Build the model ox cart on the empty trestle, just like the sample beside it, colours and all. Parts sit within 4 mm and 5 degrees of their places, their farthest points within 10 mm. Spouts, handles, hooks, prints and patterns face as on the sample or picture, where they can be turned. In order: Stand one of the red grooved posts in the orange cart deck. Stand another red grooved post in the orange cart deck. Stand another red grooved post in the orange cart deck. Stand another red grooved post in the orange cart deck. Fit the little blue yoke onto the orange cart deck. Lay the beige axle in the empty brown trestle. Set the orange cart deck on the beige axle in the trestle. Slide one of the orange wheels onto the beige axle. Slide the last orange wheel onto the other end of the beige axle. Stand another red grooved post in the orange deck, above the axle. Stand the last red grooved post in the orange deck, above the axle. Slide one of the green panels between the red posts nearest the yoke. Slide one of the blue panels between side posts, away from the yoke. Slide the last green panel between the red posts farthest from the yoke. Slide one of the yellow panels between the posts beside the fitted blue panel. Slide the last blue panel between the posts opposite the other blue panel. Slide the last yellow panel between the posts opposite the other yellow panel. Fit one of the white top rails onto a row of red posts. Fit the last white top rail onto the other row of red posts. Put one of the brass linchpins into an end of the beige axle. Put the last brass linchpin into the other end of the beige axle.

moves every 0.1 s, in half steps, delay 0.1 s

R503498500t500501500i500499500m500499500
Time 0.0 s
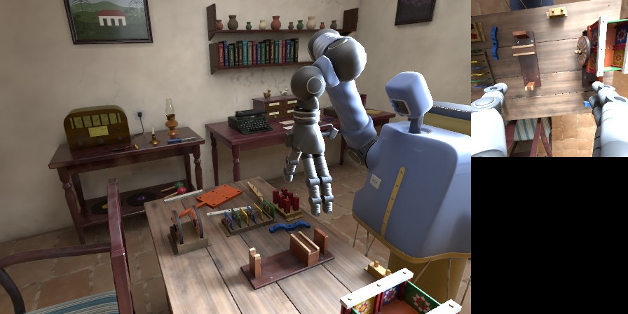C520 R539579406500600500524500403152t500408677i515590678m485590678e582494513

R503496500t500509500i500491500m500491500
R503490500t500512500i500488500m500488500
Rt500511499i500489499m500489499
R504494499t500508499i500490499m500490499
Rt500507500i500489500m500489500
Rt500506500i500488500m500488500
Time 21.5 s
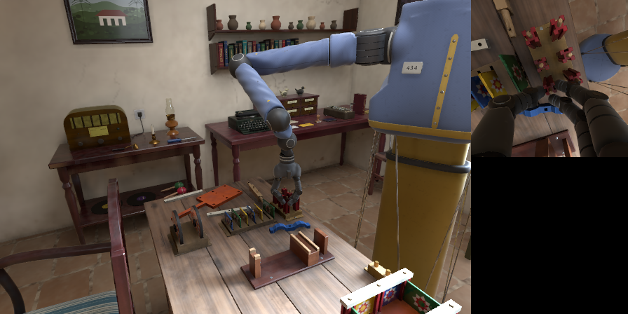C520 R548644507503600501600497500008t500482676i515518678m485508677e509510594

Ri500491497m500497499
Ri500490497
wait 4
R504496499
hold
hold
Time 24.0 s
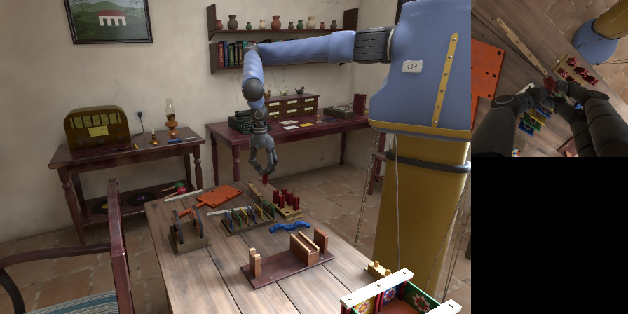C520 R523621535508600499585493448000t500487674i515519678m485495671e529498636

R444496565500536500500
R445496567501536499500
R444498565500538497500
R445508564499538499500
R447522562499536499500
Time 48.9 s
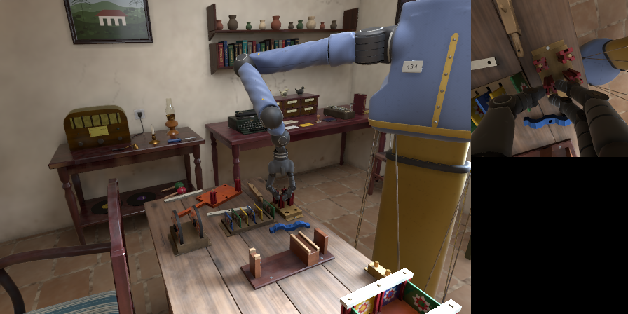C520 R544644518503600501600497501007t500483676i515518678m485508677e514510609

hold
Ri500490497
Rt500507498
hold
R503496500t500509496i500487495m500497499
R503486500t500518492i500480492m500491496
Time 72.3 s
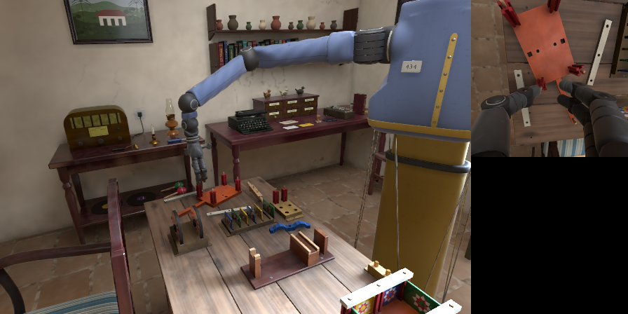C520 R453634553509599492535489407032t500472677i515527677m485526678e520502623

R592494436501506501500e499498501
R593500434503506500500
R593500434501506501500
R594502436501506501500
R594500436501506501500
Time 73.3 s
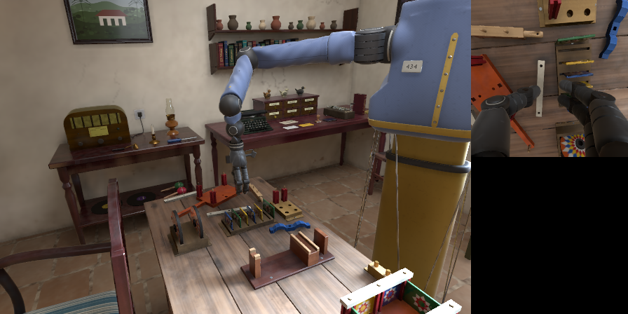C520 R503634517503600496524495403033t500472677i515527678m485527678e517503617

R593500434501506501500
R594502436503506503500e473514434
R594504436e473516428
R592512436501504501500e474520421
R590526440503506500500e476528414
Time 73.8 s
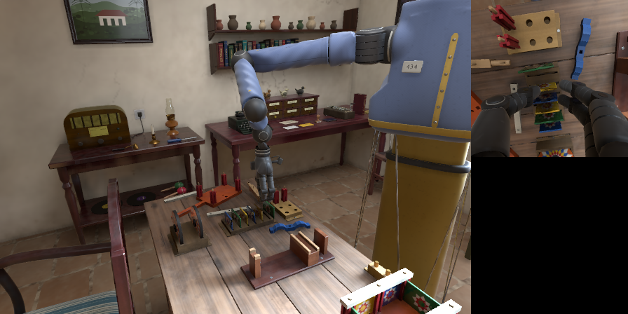C520 R525636501501600498520497402033t500472677i515527678m485527678e511506602

R579538446501506501500
R570548452501504501500
R559550463
R545546471500502500500
R531536483
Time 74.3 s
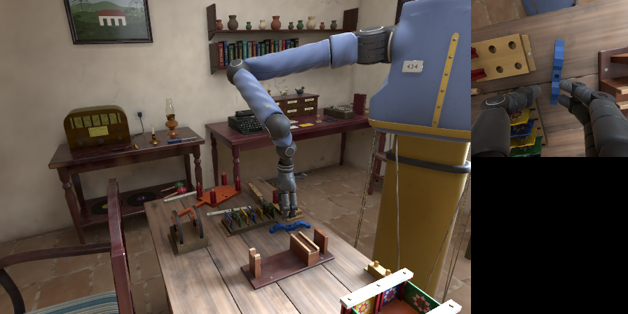C520 R543648488500600500516500401033t500472677i515527678m485527678e506516580

R521524490500502500500
R511512494e500506489
R507506496
hold
hold
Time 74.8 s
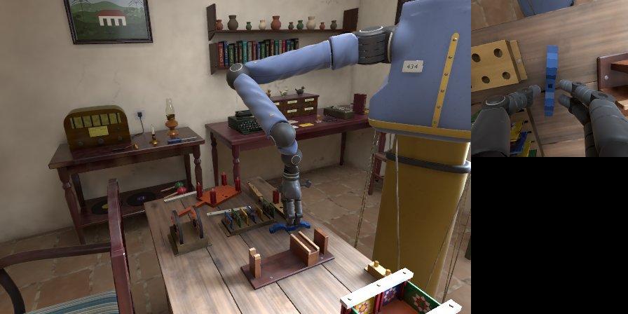C520 R547653486500600500515500401033t500472677i515527678m485527678e506521573

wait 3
R504506499
R504516499
R506524500
R506524500499500501500
R503520500
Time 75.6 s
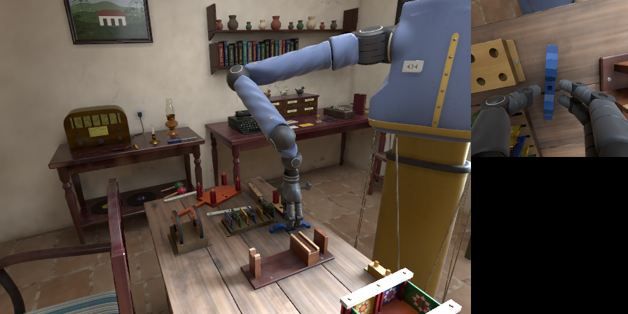C520 R547657486500600500515500401033t500472677i515527678m485527678e506524572

R501512501
R503506500
hold
hold
Rt500504500i500495500m500496500
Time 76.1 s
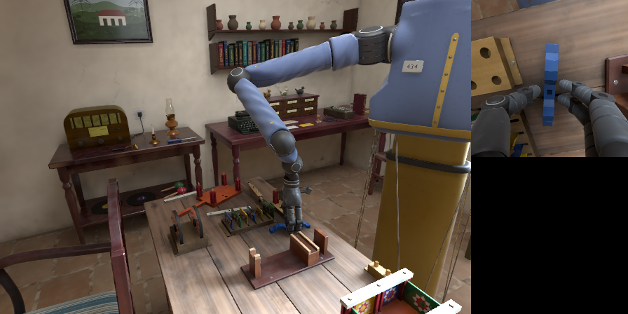C520 R547660486499600499515499401033t500472677i515527678m485527678e507525572

Rt500505500i500494500m500495500
Rt500505500i500494500m500495500
Rt500505500i500494500m500495500
Rt500505500i500494500m500495500
Rt500505500i500494500m500495500
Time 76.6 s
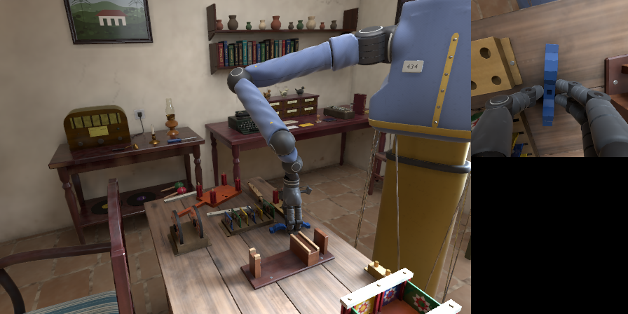C520 R547660486499600499515499401020t500478677i515520679m485521678e507525572

Rt500499500i500499499m500498500
Rt500506498i500495498m500496499
Rt500511495i500491496m500492497
Rt500516493i500488495m500489495
Rt500515494
Ri500488496m500489496
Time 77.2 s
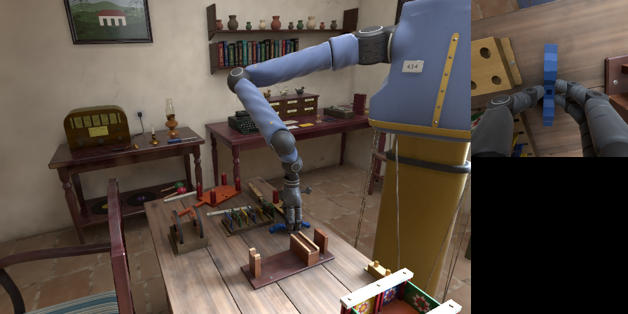C520 R547660486499600499515499401016t500480676i515518678m485519678e507525572

hold
hold
R503488500
R501474501
R499454501
R493438501500502500500e496464516
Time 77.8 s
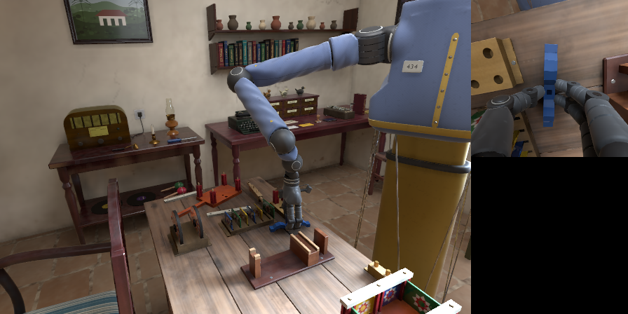C520 R547657486499600499515499401015t500480676i515518678m485519678e506522574

R476424504500506500500e496452527
R455420512501510499500
R431438519501516499500
R412464523500520500500
R401482523500522500500
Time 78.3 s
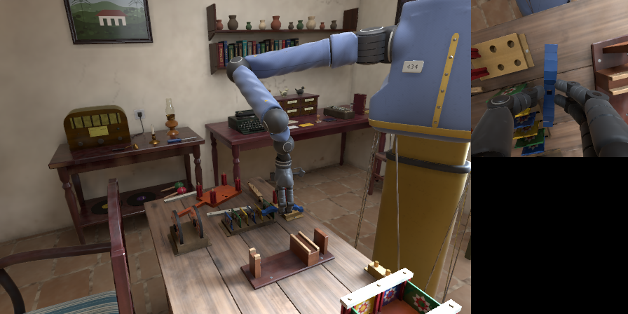C520 R538641488500600499507499400015t500480676i515518678m485519678e506513582

R400492525501522501500e507480541
R398498526501524501500
R401498523501522501500
R400496525500522500500
R400496525499522501500
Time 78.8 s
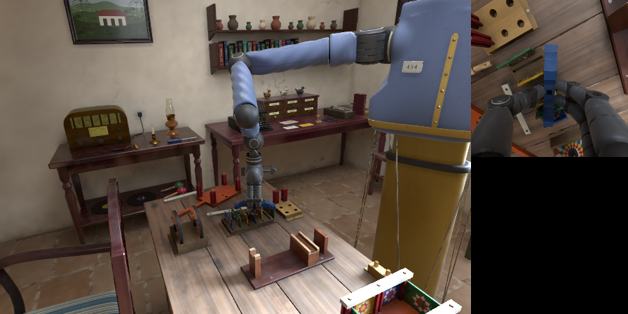C520 R507639495500600500485500401015t500480676i515518678m485519678e509508594

R398496526500524503500e504496516
R401496526500522503500e500490503
R403496525500522503500
R403496525501522501500
R403496525501522501500
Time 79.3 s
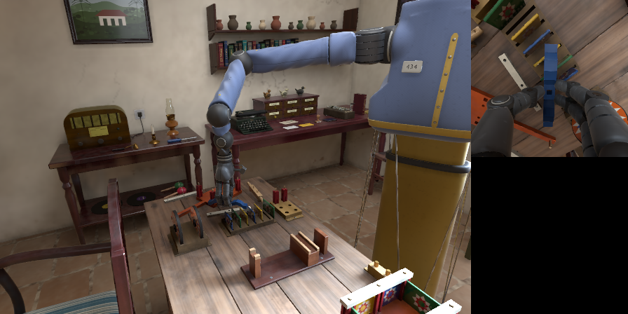C520 R480639502500600499464499407015t500480676i515518678m485519678e509507596

R400496525500522503500
R400498527500522503500
R403496525499522501500e491504472
R403498525500524503500e488504460
R404500523500522503500
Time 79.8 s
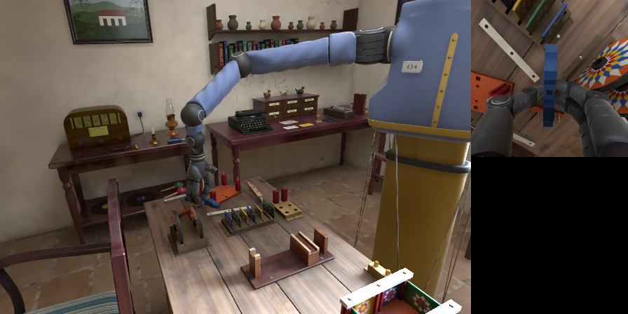C520 R455639509501600499448499415015t500480676i515518678m485519678e508508592

R412510523501520501500
R421518520501518501500
R435524514500514503500
R453528510500512503500
R473526507500508503500
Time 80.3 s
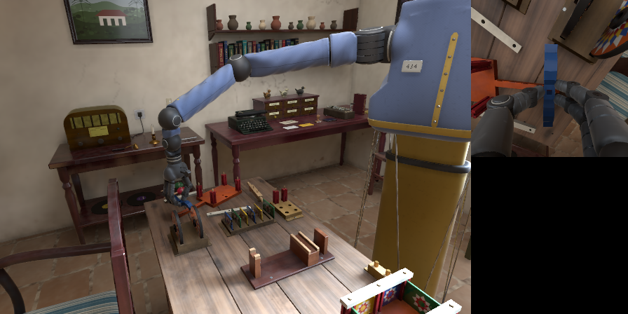C520 R430644515501600499432500426015t500480676i515518678m485519678e505513579

R484518504500504503500
R496510504
R500504500
hold
R503496500
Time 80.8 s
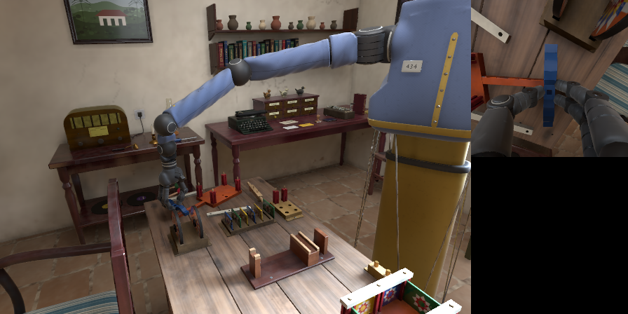C520 R426648516500600499430499428015t500480676i515518678m485519678e505515576

hold
hold
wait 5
R503496500500502503500
R501500501499504504500
R503504503499504504500
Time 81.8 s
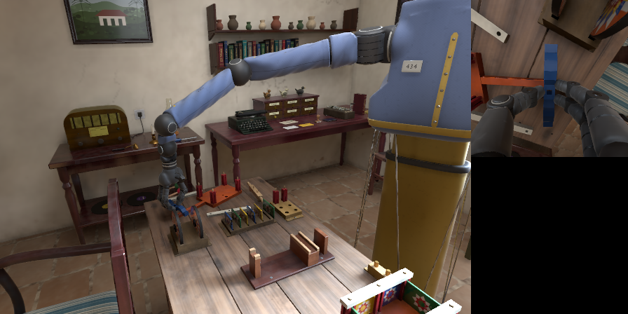C520 R426649516498600499429498429015t500480676i515518678m485519678e506515577

R503506503497502503500
R503506500497502503500
R503506500
R504506501
R504506501
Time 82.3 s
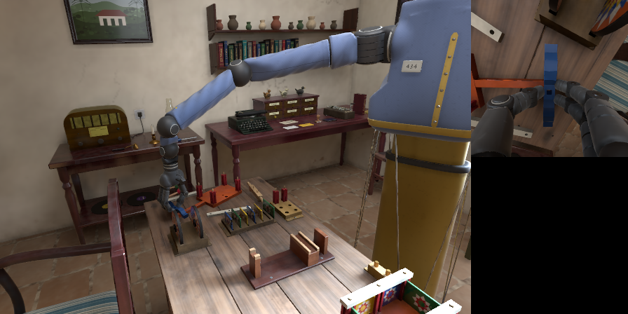C520 R425651516496600497428496430015t500480676i515518678m485519678e506516579

R504508501
R503512500
R503514500
R503514500
R504516501
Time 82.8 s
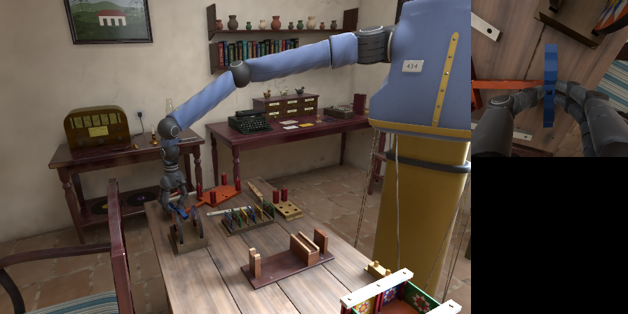C520 R425653516496600497428495430015t500481676i515518678m485519678e506518578

R504518501
R503516500e496512476
R503516500
R504512499
hold
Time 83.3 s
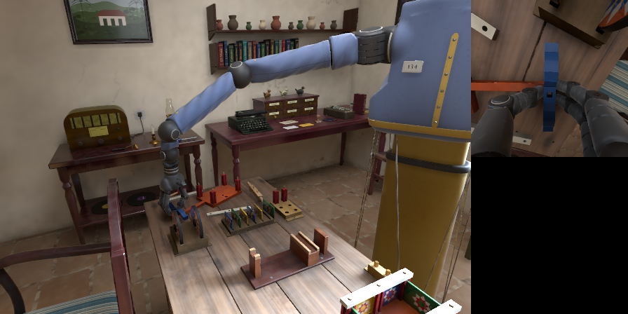C520 R425656516496600497428496430015t500480676i515518678m485519678e506518577

hold
R504508501t500520492i500482493m500483493
R504512501t500523490i500480492m500481492
R506514500
R506516500
R504518499
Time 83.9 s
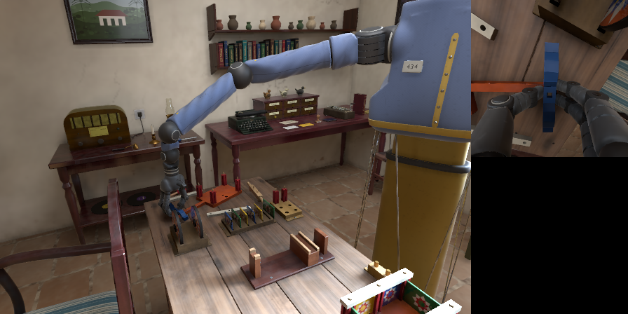C520 R425657516496600497428495430014t500481676i515518678m485518677e506519576

R504520501
R503496500
R503496500
hold
hold
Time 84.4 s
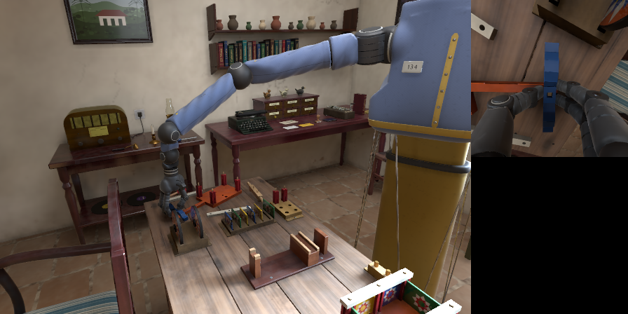C520 R425657516497600497428496430015t500481676i515518678m485518677e506519576

hold
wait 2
R506500500
R506504500
R506508500
R504512501
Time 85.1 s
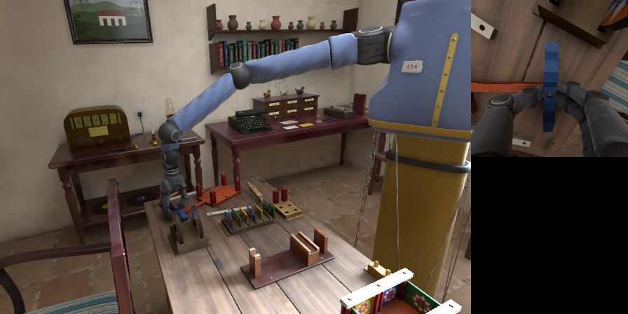C520 R425657516496600497428495430014t500481676i515518678m485518677e506519577

R504516501
R504520501
R504524501
R504528501
R500498500
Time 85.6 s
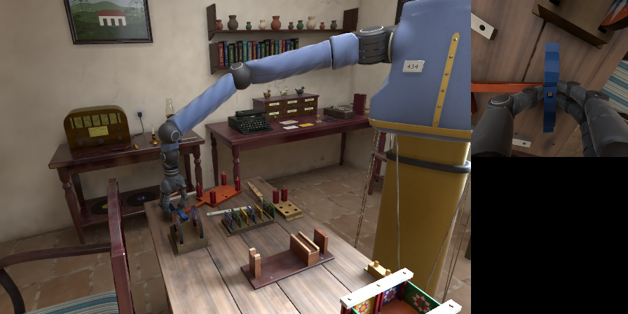C520 R425657516497600497428496430014t500481675i515518678m485519677e506520575

R503498500
hold
hold
hold
hold
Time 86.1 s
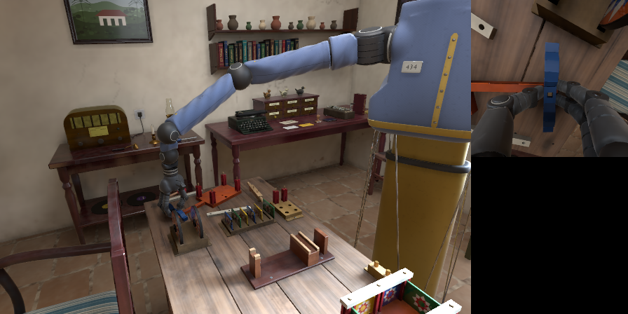C520 R425657516497600498428496430015t500481675i515518678m485518677e506520576

hold
R507502501
R507506501
R507512501
R507516501
R507520501
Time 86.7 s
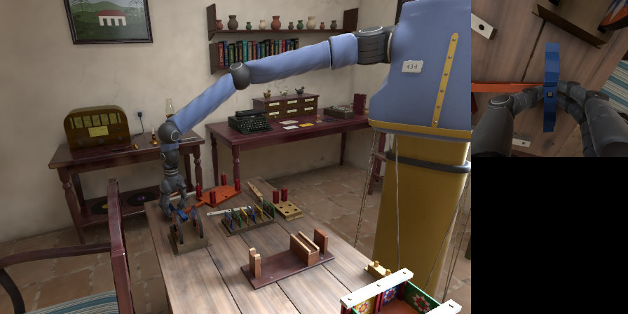C520 R425657516496600497428496430014t500481675i515518678m485519677e506520576

R507526501
R507530501
R506534500
R500500500
R503500500
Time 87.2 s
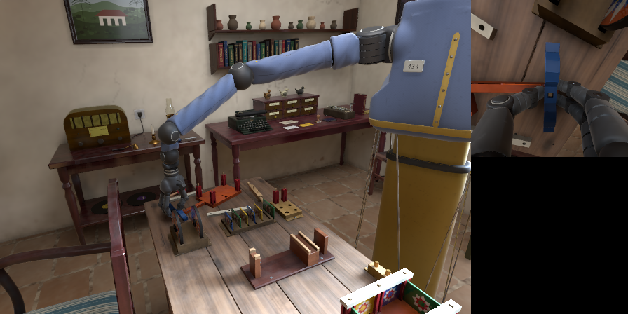C520 R425657516497600497428496430014t500482675i515518678m485519677e506521574

R504500501
hold
hold
hold
R508498500
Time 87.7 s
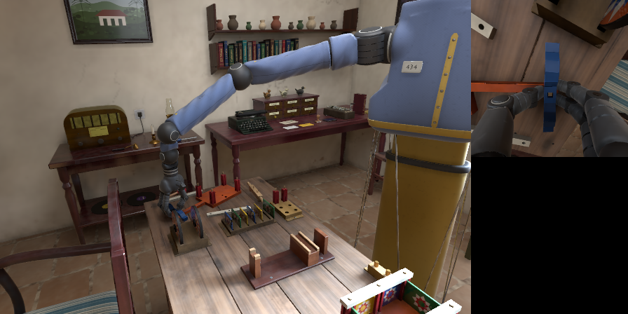C520 R425657516497600498428496430014t500481675i515518678m485519677e506520576

R507496501t500517493i500484494m500485495
R504496501500500500500t500506498i500495498m500495498
Rt500499500i500501500m500501500
Rt500498500i500502500m500502500
Rt500497500i500503500m500503500
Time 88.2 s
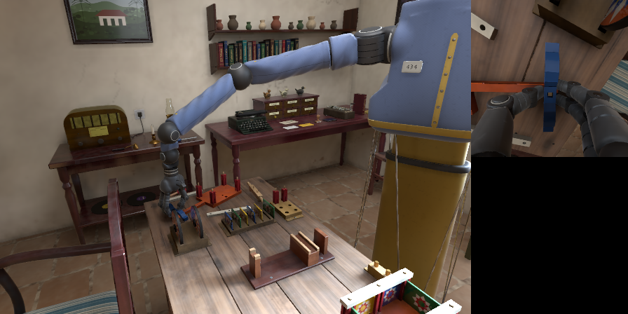C520 R425657516497600498428496430018t500480675i515520678m485520678e506520576

Rt500496500i500504500m500504500
Rt500492501i500507500m500505500
Rt500491501
Rt500491501m500503500
Rt500493501
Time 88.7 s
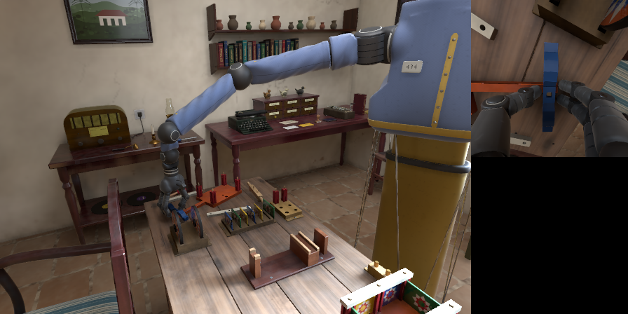C520 R425657516497600498428496430032t500472676i515527678m485526678e506520576

Rt500494502
hold
hold
Rt500498501i500499500
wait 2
R506492500501498499500t500499501
R507486501503498497500
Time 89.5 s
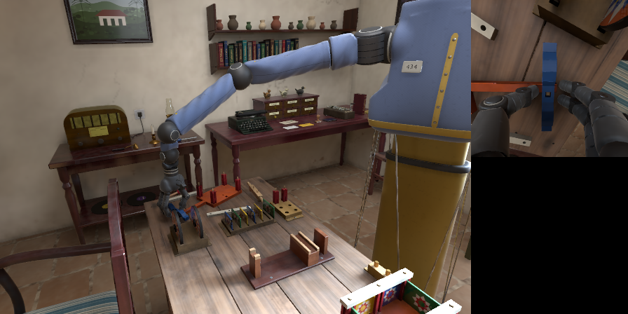C520 R425656516497600498428496430035t500469677i515527678m485527678e506520576

R506482500503498497500t500502500
R506484503503498497500t500503499
Rt500503499
hold
Rt500505500i500495500m500496500
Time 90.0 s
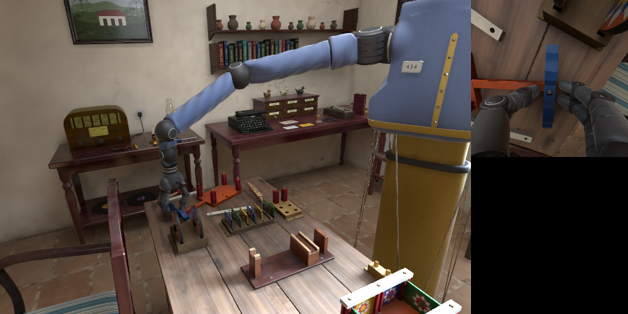C520 R426654516500600500430499429034t500470677i515527678m485527678e506519575

Rt500505500
R503496500t500505500i500494500m500496500
Rt500505500i500494500m500496500
Rt500505500i500494500m500496500
Rt500505500i500494500m500496500
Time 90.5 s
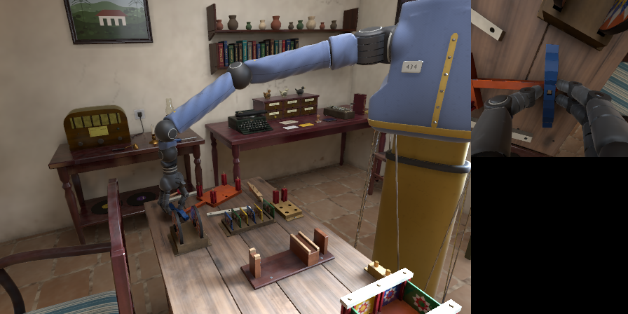C520 R426654516500600500430500429022t500477677i515520678m485523678e506519574

Rt500501500i500499499m500496500
Ri500500499m500495500
Rt500506498i500493498m500497499
Rt500516494i500486495m500491496
Rt500524489i500480492m500484493
Rt500526488i500479492m500482493
Ri500479492
Rt500524489
hold
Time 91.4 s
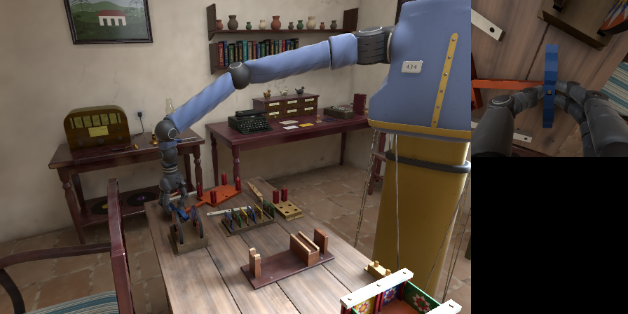C520 R426654516500600500430499429015t500481676i515518678m485518677e506519575

Rm500483493
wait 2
R503498500
R503502500
R503506500
R503510500
R504514501
R504518501
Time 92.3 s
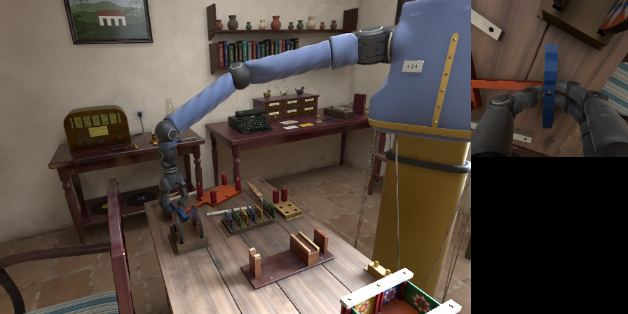C520 R426655516499600500429499429014t500481676i515517678m485518677e506519574

R504520501
R503520500
R504520501
R506520500
R506522500
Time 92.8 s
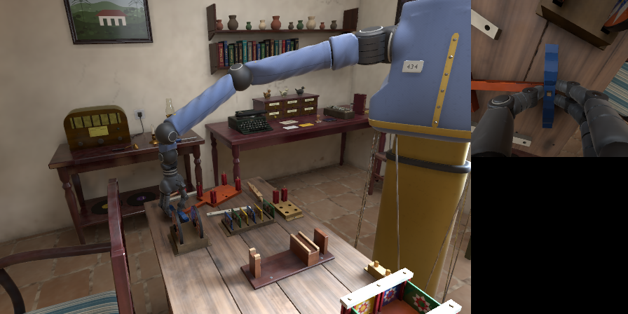C520 R426657516499600500429499429014t500481676i515517678m485518677e506521573

R506526500
R506528500
R504532501
R500498500500500500500
R503498500
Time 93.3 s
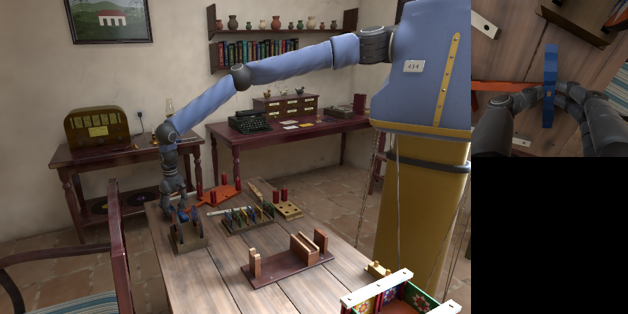C520 R426657516500600500429499429014t500480676i515517678m485517677e506521571

hold
hold
R508500500
hold
hold
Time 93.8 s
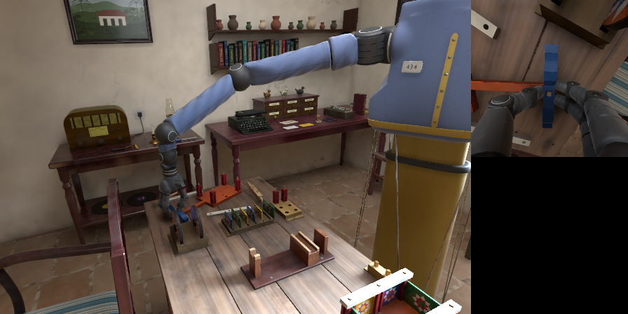C520 R425657516499600499429499429014t500480676i515517678m485518677e506521573

R503496500
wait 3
Rt500520492i500483494m500486495
Rt500508497i500493498m500495498
Rt500499500i500501500m500501500
Rt500498500i500502500m500502500
Rt500497500i500503500m500503500
Rt500497500i500504500m500504500
